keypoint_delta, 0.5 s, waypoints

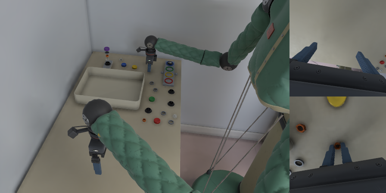R 76 984 1431, 0 100 0, 12 0 99, 18. L -114 728 515, 0 100 0, 12 0 99, 110. Base. Camera 1803, 3 65 76, 100 -4 0

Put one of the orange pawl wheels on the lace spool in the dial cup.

R528450523516499510513499488 L500500500
